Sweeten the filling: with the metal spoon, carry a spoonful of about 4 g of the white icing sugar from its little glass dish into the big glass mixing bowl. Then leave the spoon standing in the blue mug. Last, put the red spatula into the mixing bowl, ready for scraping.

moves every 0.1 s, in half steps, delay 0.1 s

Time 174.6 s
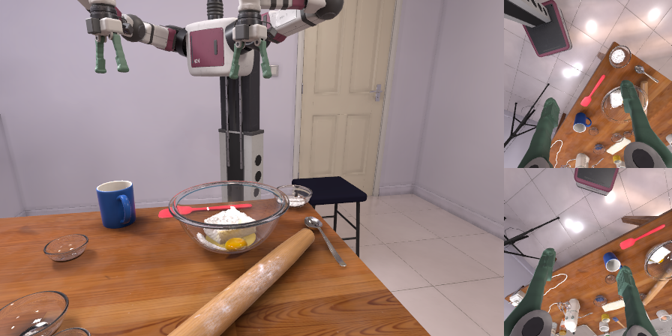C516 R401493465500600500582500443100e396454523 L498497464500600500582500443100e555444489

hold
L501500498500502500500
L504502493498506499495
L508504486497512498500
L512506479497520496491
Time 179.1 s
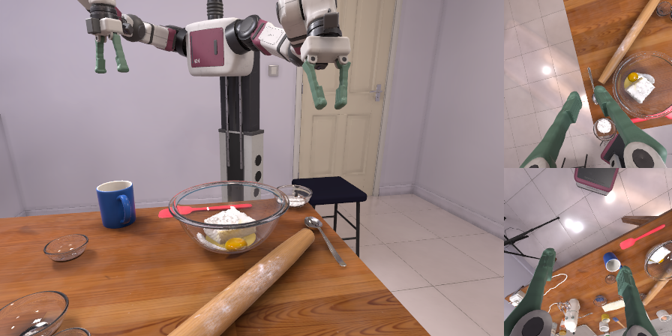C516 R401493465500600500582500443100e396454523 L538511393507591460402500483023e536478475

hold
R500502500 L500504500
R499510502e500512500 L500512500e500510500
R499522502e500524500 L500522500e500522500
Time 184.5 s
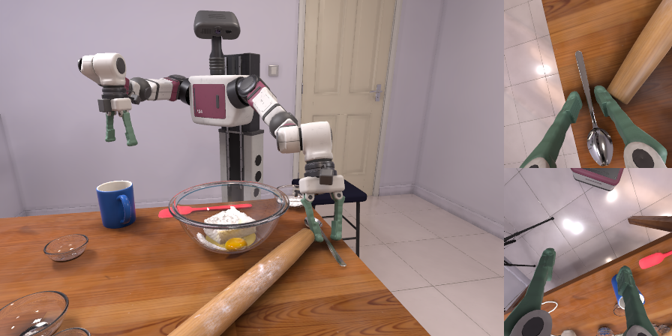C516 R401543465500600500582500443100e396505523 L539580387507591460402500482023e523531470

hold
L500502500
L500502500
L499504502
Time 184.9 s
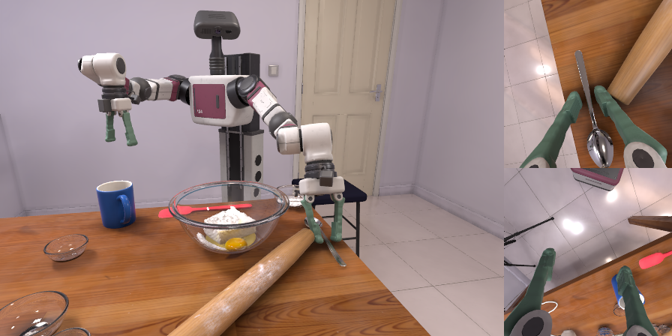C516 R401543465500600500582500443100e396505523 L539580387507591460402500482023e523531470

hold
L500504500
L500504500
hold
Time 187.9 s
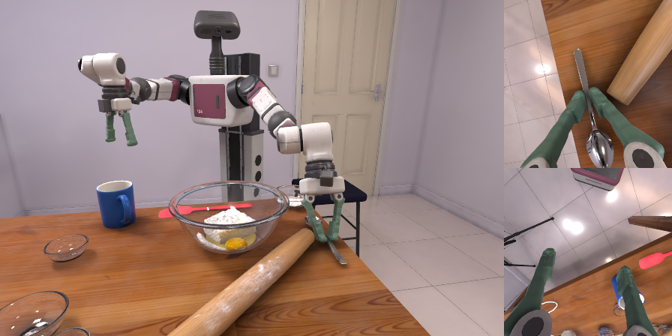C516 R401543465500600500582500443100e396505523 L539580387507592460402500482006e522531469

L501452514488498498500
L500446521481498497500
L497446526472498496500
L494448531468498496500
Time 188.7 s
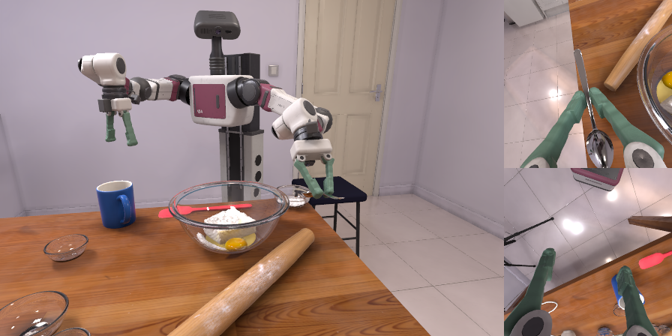C516 R401543465500600500582500443100e396505523 L538557398516569430402501478006e554530490

L491464536464500494500
L491474541465500492500
L490480543465498492500
L490482543465498492500
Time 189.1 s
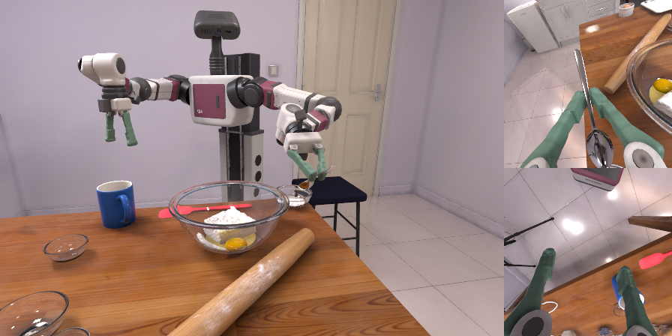C516 R401543465500600500582500443100e396505523 L536550406520548414403500478006e564522500

L492484544465498492500
L494486544465498492500
L495486543468496491500
L495486538472496493500
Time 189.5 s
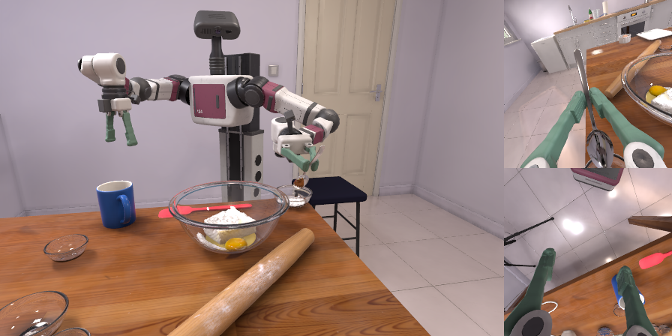C516 R401543465500600500582500443100e396505523 L534547416523523405403500476006e565533509

L495490529478498495500
L497494519484500496500
L498496508492500498500
L499500502
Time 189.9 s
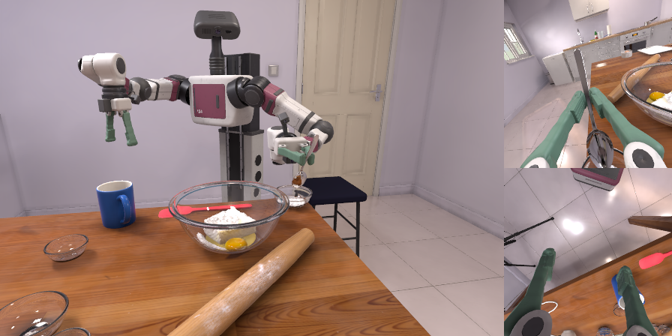C516 R401543465500600500582500443100e396505523 L533545422525508403403500475006e563544516

hold
hold
hold
L499510502497500498500
L498524503494500499500
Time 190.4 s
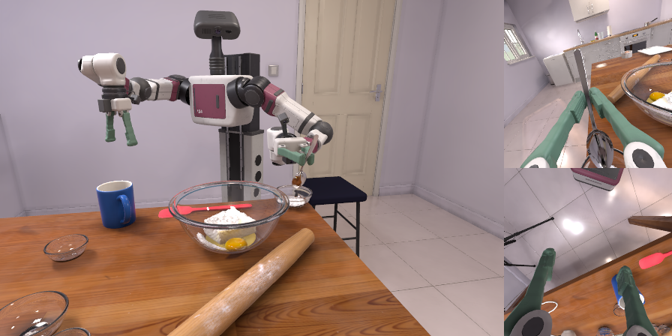C516 R401543465500600500582500443100e396505523 L533545422525507403403500475006e563545517

L498532503491500500500
L498536503492500498500
L498532503495502497500
L499524502
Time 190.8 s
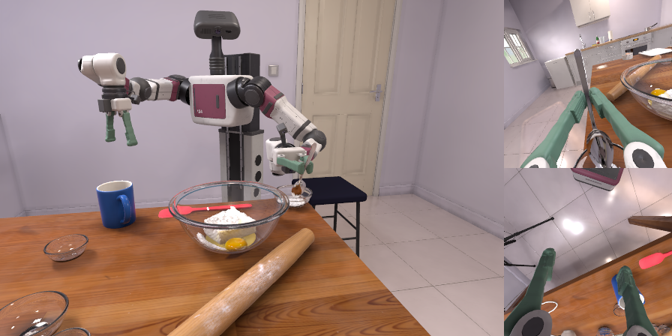C516 R401543465500600500582500443100e396505523 L533552423526501403403500474006e557554522

L501518498505500503500
L502514497511500504500
L501514494519500503500
L501516494525500505500
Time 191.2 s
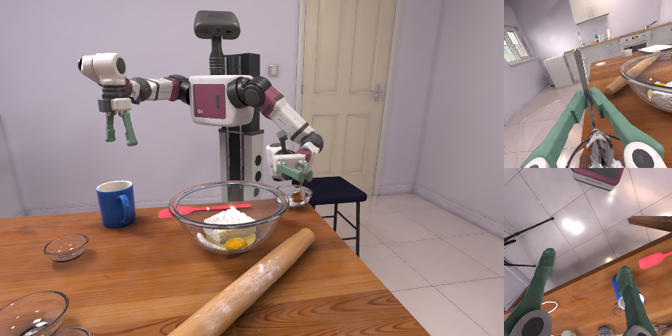C516 R401543465500600500582500443100e396505523 L533557422525505403403499475006e556556523

L501518494527500508500
L501520494530500508500
L501522494530500508500
L502522497530498508500
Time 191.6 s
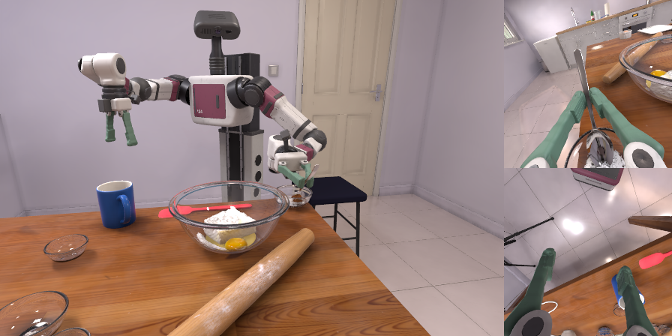C516 R401543465500600500582500443100e396505523 L533561421524525406403500475006e558552519

L499520502528500507500
L497520505527500506500
L498518508524500506500
L498514508521500507500
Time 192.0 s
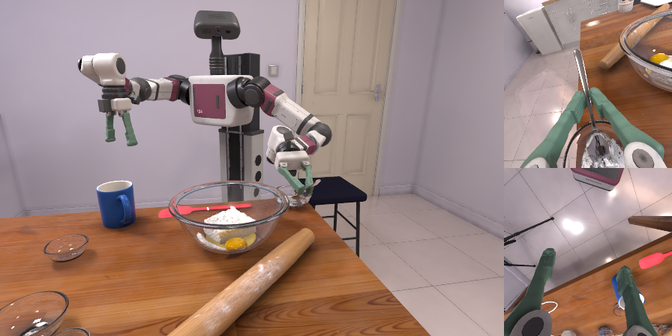C516 R401543465500600500582500443100e396505523 L533566421522546414403500475006e561545513

L500512509518500505500
L499508511514500503500
L496502511512500502500
L497500510511500501500
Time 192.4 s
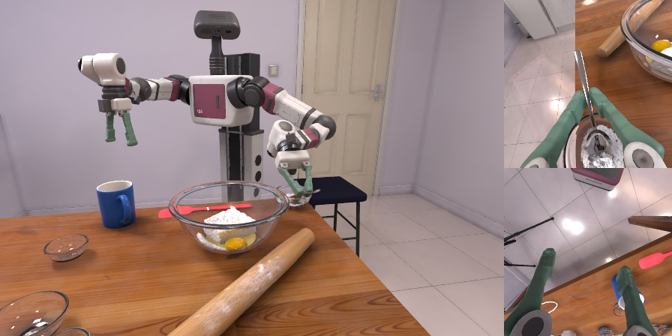C516 R401543465500600500582500443100e396505523 L533568423520559421403500475006e564538511

L498498508510500503500
L499498506511500504500
L497498505516500504500
L498500503519500503500
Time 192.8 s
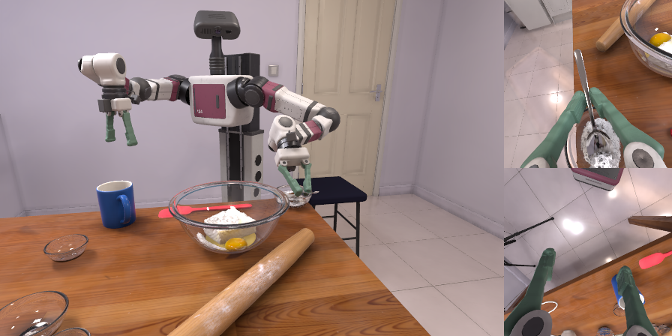C516 R401543465500600500582500443100e396505523 L533568424519565427403500475006e566530508

L499502502520500504500
L501504498524500506500
L502506497528500507500
L500506496532500509500
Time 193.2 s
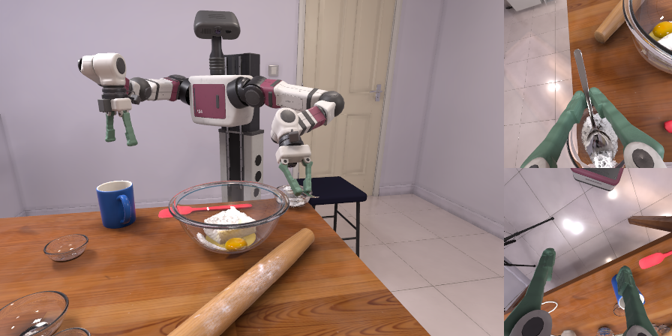C516 R401543465500600500582500443100e396505523 L532569425516577438403500475006e566516502

L500504496534498510500
L501502494532500509500
L500500496526500507500
L499496497520500504500
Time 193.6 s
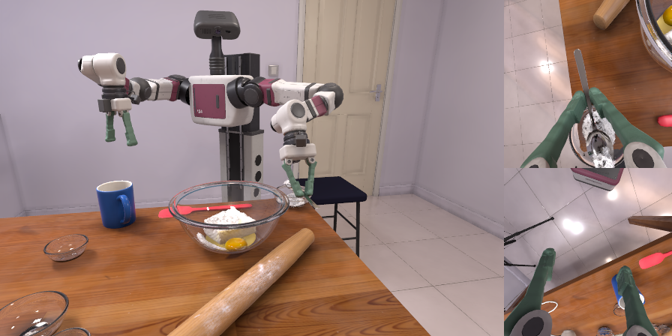C516 R401543465500600500582500443100e396505523 L533570423511590459403500475006e563512496

hold
hold
L501498503500500500500
hold
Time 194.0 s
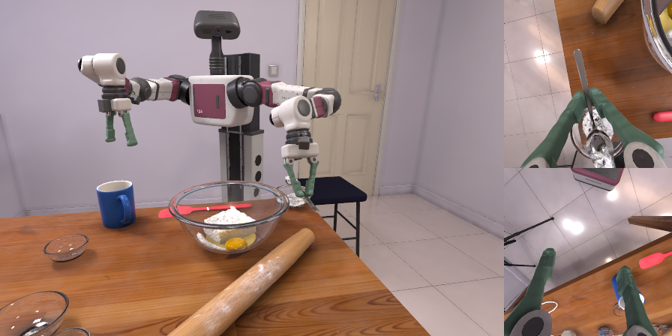C516 R401543465500600500582500443100e396505523 L533569423509594467403500475006e561515494

L500500500
hold
hold
L502498501508498502500
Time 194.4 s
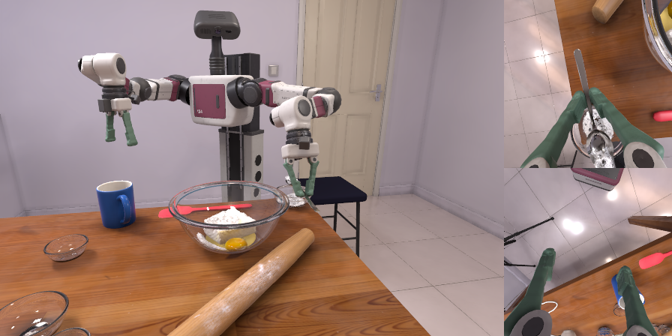C516 R401543465500600500582500443100e396505523 L533569423509594467403500475006e561514494

L502500501516498504500
L503500499524498506500
L502500501530498508500
L500500504534498510500
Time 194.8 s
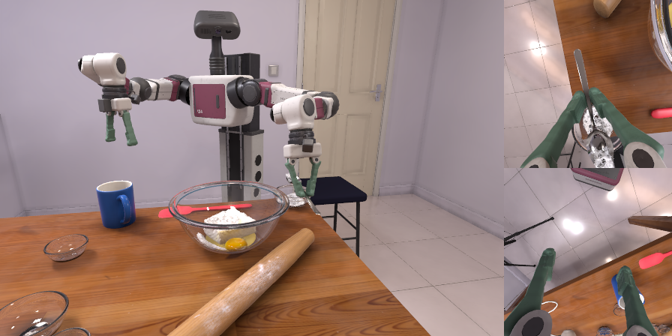C516 R401543465500600500582500443100e396505523 L533569423506597478404500473006e558518491

L498500508534498510500
L500498509530496508500
L501498507525496505500
L503496502509494500500
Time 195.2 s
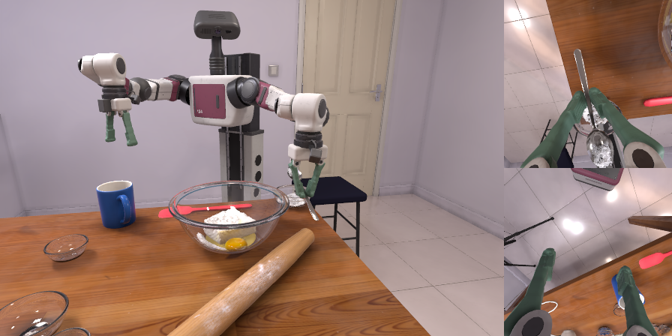C516 R401543465500600500582500443100e396505523 L533569424498600503404499472006e548525482

L507494495490492494500
L513490489475490491500
L515488485471488491500
L513486484468488491500
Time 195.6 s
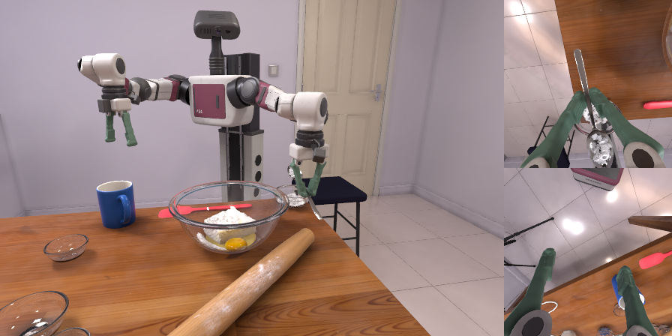C516 R401543465500600500582500443100e396505523 L535568423501600499406501466006e550524483

L512486486467490489500
L510486490469490490500
L509486491469490490500
L510484494469490490500
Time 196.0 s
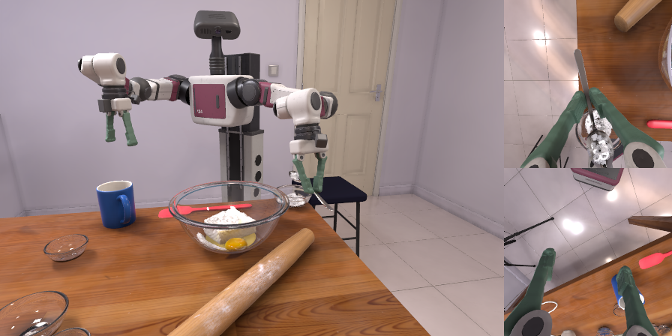C516 R401543465500600500582500443100e396505523 L538566420511596475409499458006e558516490

L509484496467488489500
L505486498469490490500
L504488497470492488500
L503488499468494487500
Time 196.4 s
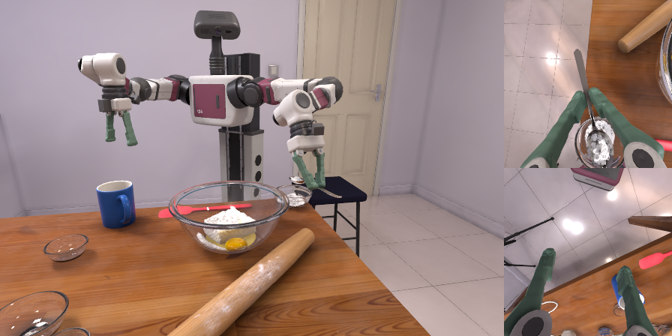C516 R401543465500600500582500443100e396505523 L540562419522586454413496451006e562505495

L503488499468496487500
L500486500469496485500
L499486502468494484500
L500488504467494486500
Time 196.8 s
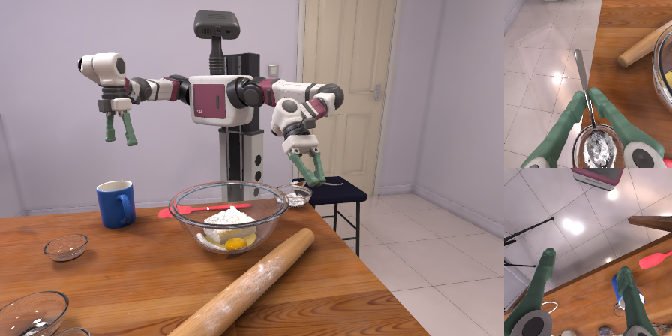C516 R401543465500600500582500443100e396505523 L540560419532570436414493450006e564515499

L498490508468494484500
L497492510468494484500
L496494511468494484500
L496496511468494484500
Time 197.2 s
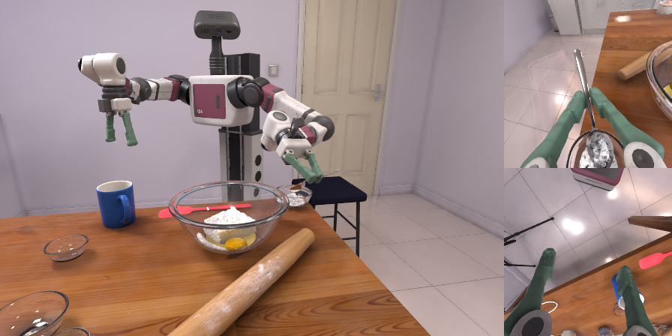C516 R401543465500600500582500443100e396505523 L539557420541548423415489448006e559542505

L494498510469496485500
L494506510476496489500
L496514507483498493500
L498520503496502500500
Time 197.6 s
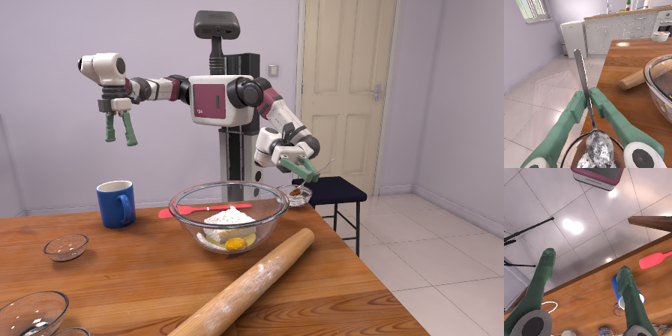C516 R401543465500600500582500443100e396505523 L538557423548526416416486448006e550559513

L502524501507506508500
L504524497515510515500
L502524497522512519500
L498522499524512518500
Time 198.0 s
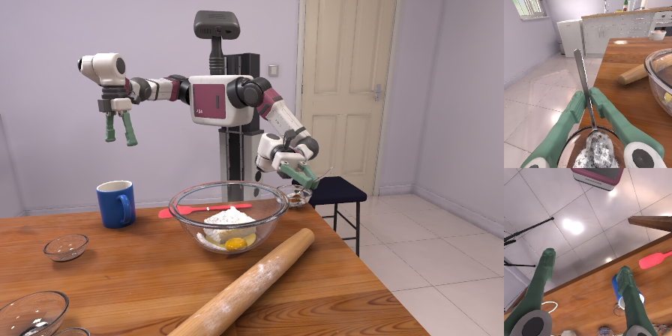C516 R401543465500600500582500443100e396505523 L538562423543530415414483451006e552558516

L496520503525510516500
L495518504524508511500
L497516505524506506500
L496512507523506499500
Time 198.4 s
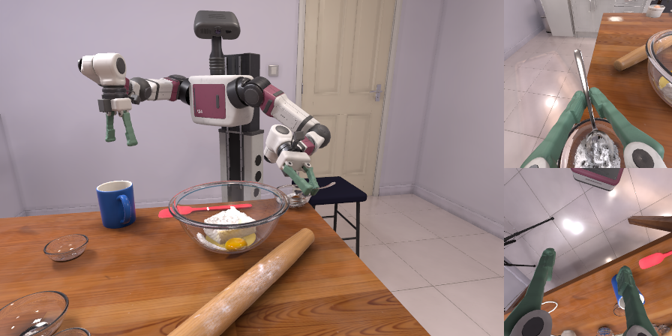C516 R401543465500600500582500443100e396505523 L538567423532550420413482454006e560546513

L495510509523504497500
L493504508521504496500
L493500508519504495500
L494498506517502498500
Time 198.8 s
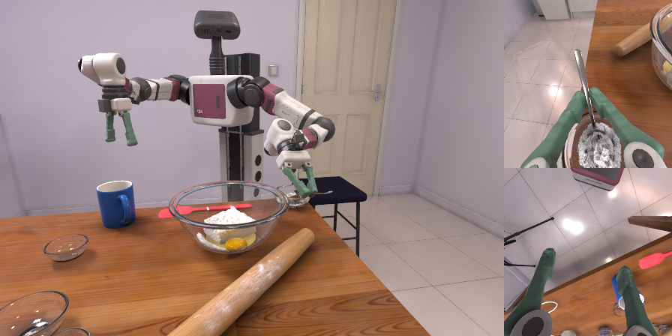C516 R401543465500600500582500443100e396505523 L537569425530563428411491455006e562540509

L496496507518500501500
L497496505518498501500
L498498503520496502500
L500502500522498505500
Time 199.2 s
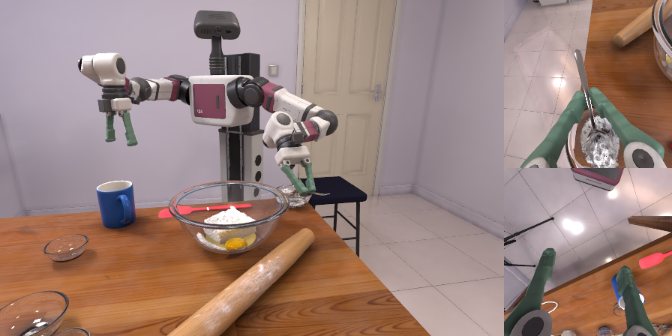C516 R401543465500600500582500443100e396505523 L536569426530572437411498455006e563533504

L502506497525500512500
L503506495528500516500
L503506495530500517500
L499502493531502515500
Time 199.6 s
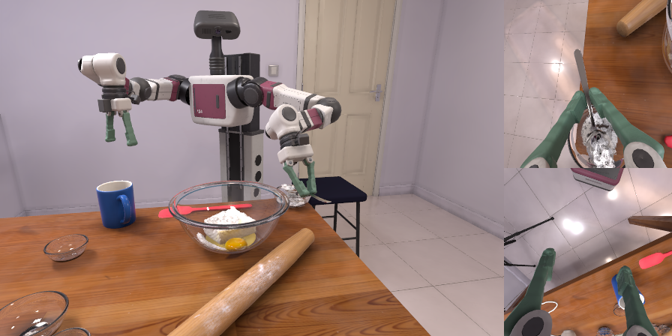C516 R401543465500600500582500443100e396505523 L536570425525585453411500454006e563521498

L498498492531504515500
L498496495524504514500
L497496498516504509500
L497496501509502505500
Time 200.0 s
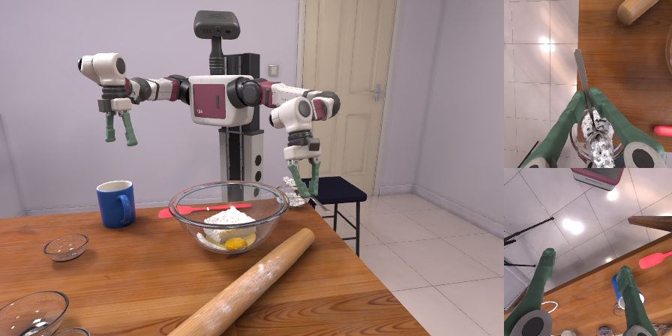C516 R401543465500600500582500443100e396505523 L536570424514595472410500456006e560517493

hold
hold
hold
hold
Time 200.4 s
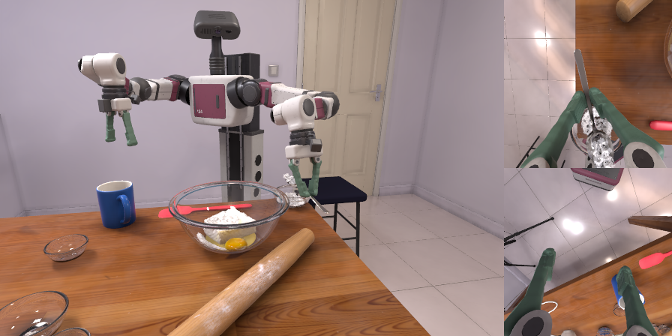C516 R401543465500600500582500443100e396505523 L536570424511596476410499456006e559517492

L502500501506500501500
L502500501513502505500
L499500502522502510500
L498498503529502514500
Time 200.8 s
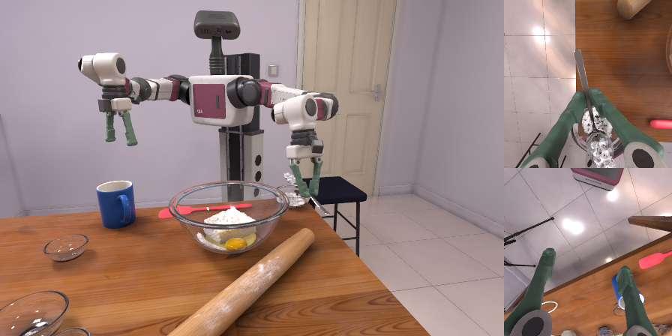C516 R401543465500600500582500443100e396505523 L536570424509598480410500457006e558519491

L496498507531502515500
L495498509528502511500
L496498507518504508500
L497496501508504502500
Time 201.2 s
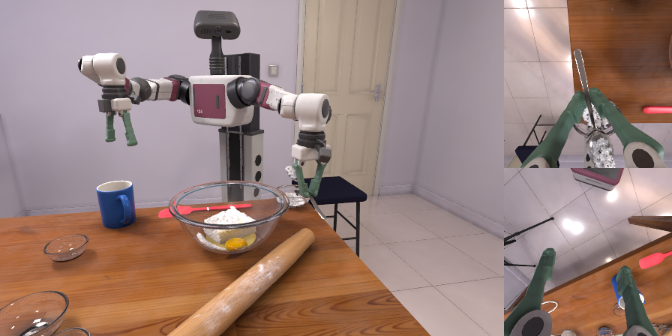C516 R401543465500600500582500443100e396505523 L536570425499600502409500458006e550524484

L502494492493504496500
L503492486482504492500
L505490482475504488500
L506486481469504485500
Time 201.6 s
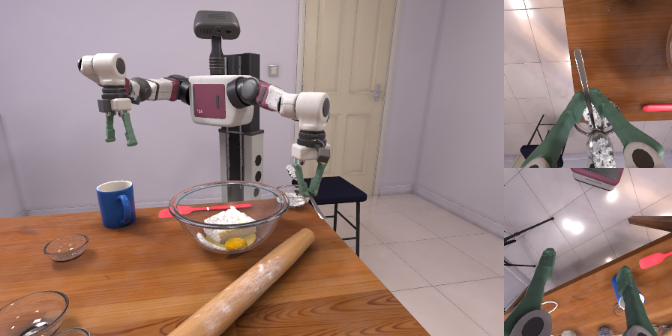C516 R401543465500600500582500443100e396505523 L536569423501600499408500461006e550524484

L506486481467504486500
L505486482468506487500
L503486486468506487500
L502484488468504487500
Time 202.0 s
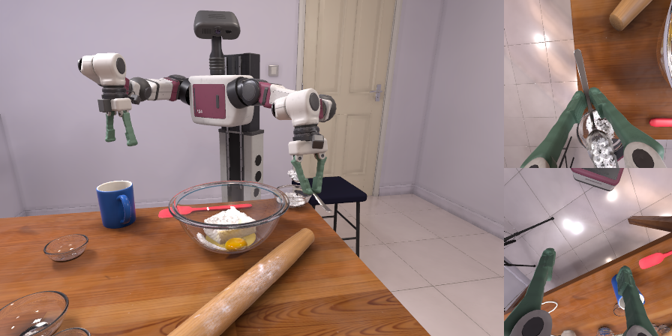C516 R401543465500600500582500443100e396505523 L537566419511596475407502465006e557519489

L501484489470504488500
L500486491470506488500
L498488495468506487500
L497488498467508489500
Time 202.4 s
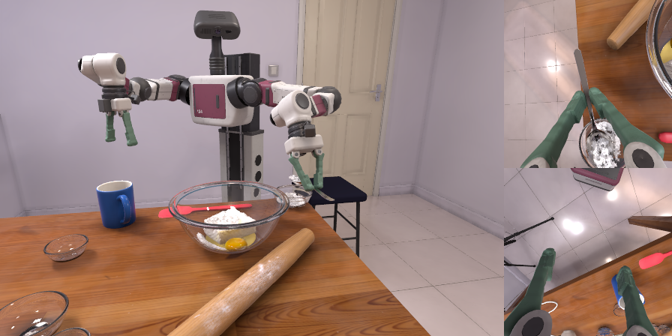C516 R401543465500600500582500443100e396505523 L537563417519586453405503468006e562513494

L496488500469510490500
L493490501469510490500
L494492503468510491500
L494492506468510491500
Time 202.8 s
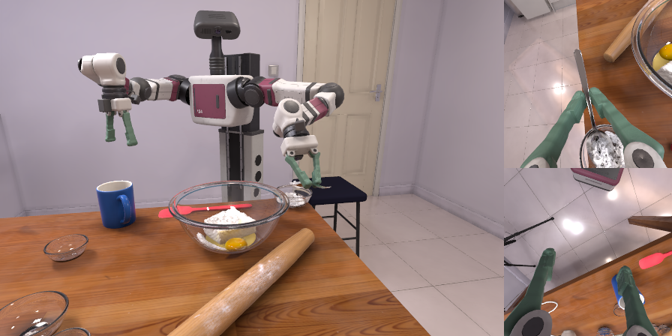C516 R401543465500600500582500443100e396505523 L536560416522570432404504473006e565513499

L493492508469510490500
L493492508467510489500
L494492510466510490500
L493496512468510491500
